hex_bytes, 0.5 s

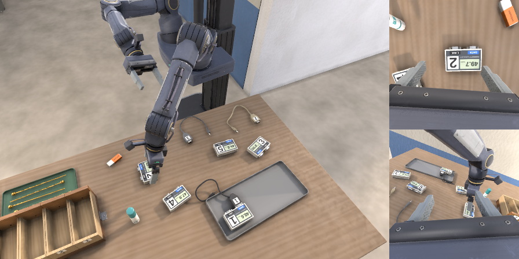R -162 596 679, 50 33 -80, -72 -35 -60, 81. L -169 788 437, -25 96 -13, -29 5 96, 110. Camera 1665, 0 79 61, 100 0 0

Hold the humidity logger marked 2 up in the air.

8008008008008008004328DF8D88327D78B26C8000
